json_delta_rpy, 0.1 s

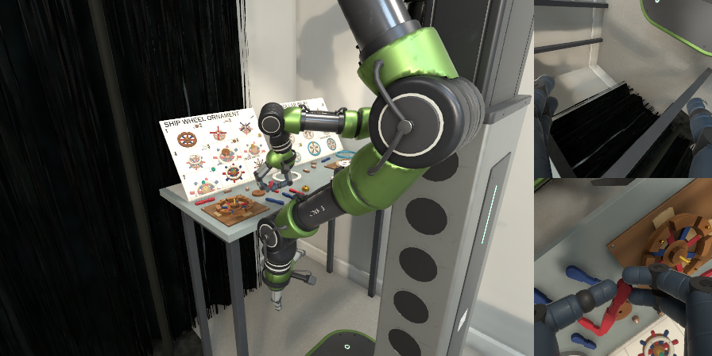R 380 19 861, 30 23 -93, 41 85 34, 6, tips 0 -14 128, 12 8 131, -12 11 131. L 177 138 709, 34 -60 -72, -17 71 -68, 126, tips 0 75 145, 12 -74 147, -12 -74 147. Base. Camera -269 586 1225, 71 -62 -35, -67 -74 -4

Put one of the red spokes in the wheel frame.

{"right": {"position": {"x": -2.1, "y": 11.6, "z": 0.3}, "rotation": {"roll": -2.4, "pitch": 0.6, "yaw": 6.6}, "grip": 0.03}}
